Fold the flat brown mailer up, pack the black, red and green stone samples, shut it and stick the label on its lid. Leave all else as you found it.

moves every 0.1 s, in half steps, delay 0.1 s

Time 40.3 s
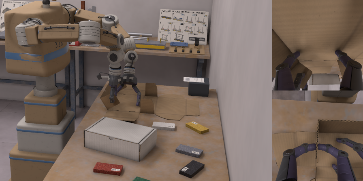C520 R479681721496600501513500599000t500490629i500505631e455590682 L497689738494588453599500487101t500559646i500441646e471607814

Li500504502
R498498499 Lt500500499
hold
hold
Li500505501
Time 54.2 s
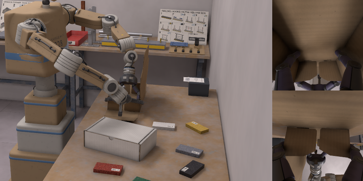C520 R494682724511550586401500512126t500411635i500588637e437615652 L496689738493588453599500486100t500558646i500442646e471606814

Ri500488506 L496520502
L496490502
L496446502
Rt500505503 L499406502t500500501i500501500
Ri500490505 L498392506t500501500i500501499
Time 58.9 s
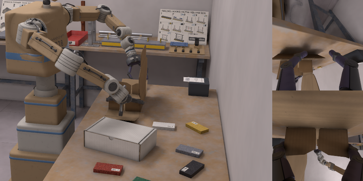C520 R494682724510550586401500512126t500411636i500585639e437615652 L514682820534579449590487540060t500540646i500463646e455602890

Rt500502501i500496502 L487468465510468520500t500499500
Ri500497502 L488470463509470522500t500499500i500499500
Rt500501501i500499501 L486468462507472523500t500497500i500499500
L484464458507470523500t500496500i500501500
Rt500503502i500496502 L484466455505470524500t500494499i500510498e535452434
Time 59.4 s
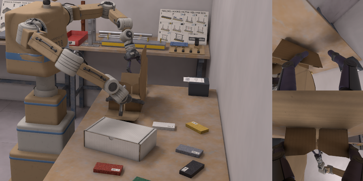C520 R494682724510550586401499512126t500409635i500587638e437615652 L511673811529589464578500563053t500536646i500466647e464594879

Rt500503502i500496502 L485466451502472527500t500487497i500520495
Rt500502502i500498501 L484470445501474526500t500480495i500529491
Rt500502501i500499500 L483474440501474526500t500502501i500491502
L483482440498472526500i500480505
Rt500502501i500499501 L485488441496472525500i500473506
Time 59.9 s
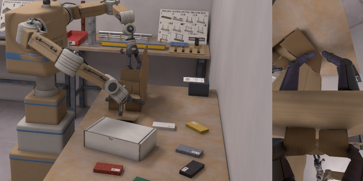C520 R494682724511550586401499513126t500408634i500589636e437615652 L507665797515595471558515580026t500525644i500482644e471587862

Rt500504503i500493504 L483500440495474524500i500481502
Rt500509505i500485508 L482510441494474521500i500487501
Rt500514508i500475511 L483520447493474520500i500492500
Rt500511506i500481509 L485528451490476520500i500496500
Rt500506504i500489506 L487532468491476518500i500497500
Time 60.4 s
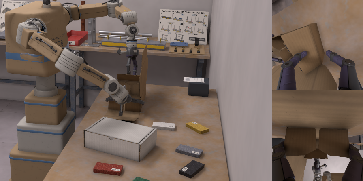C520 R494682724510550586401500512126t500412636i500585639e437615652 L502667781502595468531529590053t500532646i500462647e475592849

Rt500503502i500493503 L489536484494478518500i500499500
Rt500502501i500496502 L493540492498484513500i500501500
Rt500501500i500498501 L496538495504490508500i500502500
Rt500500501i500499501 L501534496512496501500i500503500
Rt500500501i500499501 L504532498517500498500t500499500i500504500
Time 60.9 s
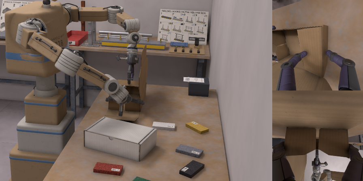C520 R494682724510550586401499512126t500410635i500587638e437615652 L501675777495594467513534593053t500532646i500462647e476598843

Rt500502501 L503530500515500496500t500496499i500506499
Rt500503501i500498501 L500528503511500498500t500494499i500508499
Rt500502501i500498501 L498526506511500498500t500494499i500508499
Rt500501501i500498501 L498526506512500497500t500495499i500507499
Rt500503502i500494503 L499520504512500497500t500495500i500507500
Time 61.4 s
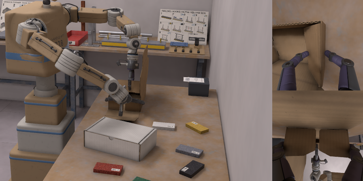C520 R494682724510550586401499512126t500408634i500590636e437615653 L501683777497598479514522597040t500526645i500470646e476600835

Rt500505503i500492504 L499514504511500498500t500495500i500506500
Ri500493504 L499512504511500498500t500494499i500507499
Rt500505503i500492504 L499510504510500497500t500493499i500508499
Rt500506504i500491505 L499508504t500493498i500509498
L499504504t500493499i500510498
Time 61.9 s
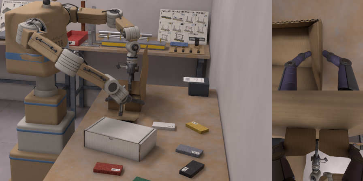C520 R494682724510550586401499512126t500409635i500588637e437615652 L502686778498599488514512598027t500520644i500476645e475600829

L501504506497500500500t500492498i500511497
Rt500504503i500493504 L501502506t500492498i500513497
Rt500503502i500495503 L500502507t500491497i500515496
Rt500502501i500497502 L500502507497500500500t500491497i500517495
Rt500502501i500498501 Lt500490497i500518494
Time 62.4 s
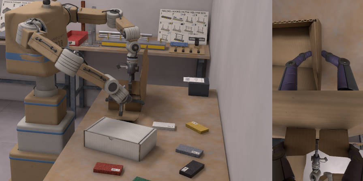C520 R494682724510550586401499512126t500409635i500588637e437615652 L502686779498599487514513598022t500516644i500478646e475600831

Rt500501501i500498501 L498500506496500499500t500489496i500520493
Ri500498501 L498500506t500489496i500521492
Rt500501500i500499501 L500500507497500500500t500488496i500522492
L498500506496500502500t500487495i500523491
L499500504t500486495i500524490
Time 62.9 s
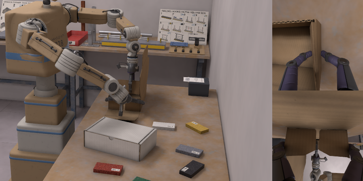C520 R494682724510550586401499512126t500409635i500589637e437615652 L502686780498599484514516598019t500515644i500479646e476600834

Rt500499500 Lt500485494i500526489
Rt500500501i500498501 L498500503498500499500t500485494i500527488
Rt500501501i500497501 Lt500484493i500528487
Ri500497502 Lt500484493i500529487
hold
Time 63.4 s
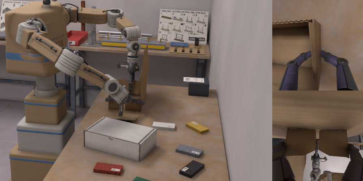C520 R494682724510550586401499512126t500408635i500588637e437615652 L502685780498599483514517598016t500513644i500481646e476600834

Ri500498501 L499504502503500500500t500483492i500530485
Ri500498501 L497506500511500498500
L498508499517500498500t500481491i500530484
Ri500499501 L498510499520500497500t500479490i500532482
L498508499517500498500
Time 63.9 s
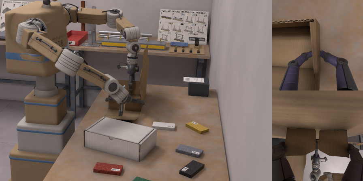C520 R494682724510550586401499512126t500408635i500588637e437615652 L503686780499600493514507599010t500511643i500485645e475600826

Lt500480490i500532482
L497506500501500498500
Lt500480490i500533481
L497504500
Lt500479489i500534479
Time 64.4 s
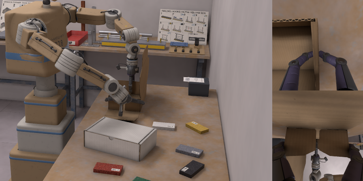C520 R494682724510550586401499512126t500408635i500590637e437615653 L503687780500600498514502599005t500509643i500487644e474600823

Rt500500501 Lt500478488i500535478
R501500498494502501500t500500501i500499500
R503500492486504502500t500501500i500501500 Lt500477487i500536476
R497498480480504503500t500498498i500502498 Lt500477486i500537475
R487494465482502504500t500502501i500497502 Li500538474
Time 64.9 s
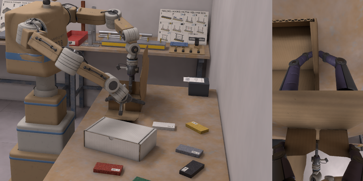C520 R495682723511555583401499514126t500408635i500591636e437611651 L503687780500600498514502599003t500507642i500487644e474600822

R477490465485500504500t500517509i500476510 Lt500477486i500540472
R469484479488500503500t500531513i500455513
R466480489490500503500t500503503i500497503
R468476493490500503500t500501503i500501502
R477470500492498501500t500498501i500496499e493458490
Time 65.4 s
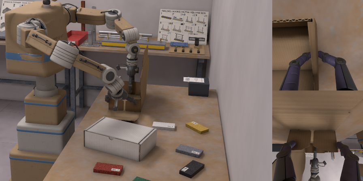C520 R488678715510565575401498515126t500424644i500568647e432603645 L502687780500600498514502599002t500506642i500487644e474600822

R490464510493498500500t500509502
R498462516493500500500t500512501i500488500
R501462518493500500500t500512500i500489499
R503472525496500499500t500510500i500496500
R506484535498502499500t500508500i500495500
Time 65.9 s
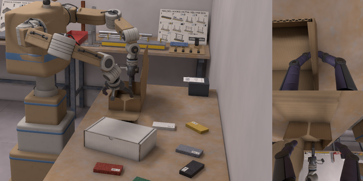C520 R486668718511570570401500515100t500437646i500554646e432596645 L502687780500600498514502599002t500506642i500487644e474600822

R510494540498504499500t500507500i500497500
R510498543500504500500t500508500
R510498543500504500500t500512501i500476499
R510500543500506500500t500497500i500499500
R510500543t500498500
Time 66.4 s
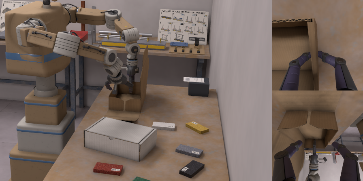C520 R489666729513571569402500519073t500451647i500541647e437596650 L502687780500600498514502599002t500506642i500487644e474600822

R509500542500504500500t500498499i500511500
R510500543498506499500 Lt500478487i500541471
R510500543498506499500
R510502540500504500500e522492527
R511502541e524490531
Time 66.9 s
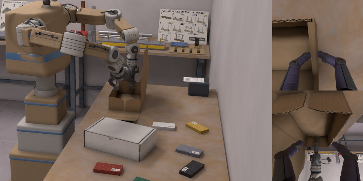C520 R493666740516571569403500523085t500449646i500550647e443597657 L502687780500600498514502599002t500506642i500487644e474600822

R511504541
R510506543500502500500
R509506542
R509504542
R510504540
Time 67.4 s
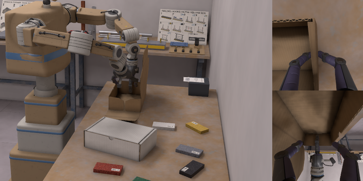C520 R496667751516571568403499524085t500449646i500550647e449598665 L502687780500600498514502599002t500506642i500487644e474600822

R510506543
R511506541
R510506540
R509506542
R510506543
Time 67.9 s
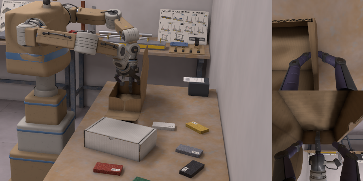C520 R499668762516571568403499524085t500449646i500550647e453600675 L503687780500600498514502599002t500506642i500487644e474600822

R513526542500496497500
R511558541500488497500
R509572534501486498500
R507574528500490500500
R504564521500494500500
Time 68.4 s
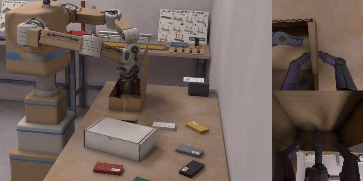C520 R502680772511571570401500516085t500449646i500550647e456610689 L503687780500600498514502599002t500506642i500487644e474600822

R500550513
R500536507 Lt500478488i500541470
R498528506
R498520503
R496520505
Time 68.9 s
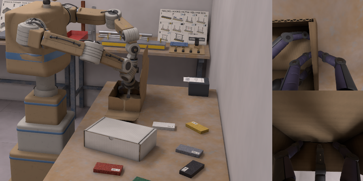C520 R503689775510570571401500514086t500449646i500552646e456615694 L503687780500600498514502599002t500507643i500488644e474600822

hold
Ri500498501
Lt500479488i500537473
R496520502i500497502 L500502497t500490496i500519491
R497520500 L502500494t500501500i500500501
Rt500498501 L503498492t500502500i500498500
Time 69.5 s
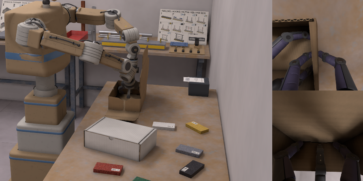C520 R503689775510570571401500514086t500450646i500552646e456616694 L503687780500600499514501599003t500508643i500488645e474600822

Rt500498501i500496502 L502496494t500504500i500496500
L501492496t500509500i500491500
Ri500495502 L501484498500502500500t500507501i500496501
L499466502500518500500t500514501i500492501e500456500
L498444503500542500500t500507501i500495501e496428502
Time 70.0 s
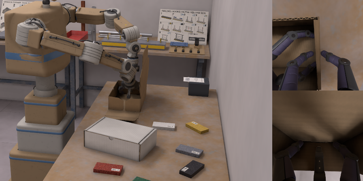C520 R503689775510570571401500514086t500450646i500552647e456616694 L503682779500600498519502598024t500521645i500480645e473596820

Rt500497500i500494501 L498432503500556500500t500515501i500484501e492422501
L499434502500560500500
L500452503498560499500
Rt500497501i500494501 L500474503498560499500
L500490503498558499500
